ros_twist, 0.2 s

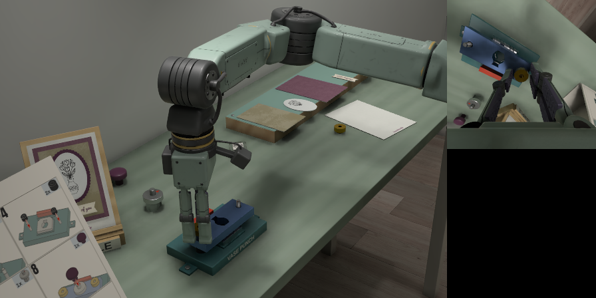R 492 457 71, 0 0 -100, -56 83 0, 34. Base. Camera -106 1023 660, 60 -64 -48, -74 -67 -4

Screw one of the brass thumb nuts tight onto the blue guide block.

twist: {linear: {x: -0.001, y: 0.001, z: 0.001}, angular: {x: 0.00, y: 0.01, z: 1.96}}
gripper: {position: 0.034}
cmd_vel: {linear: {x: 0.000, y: 0.000}, angular: {z: 0.00}}
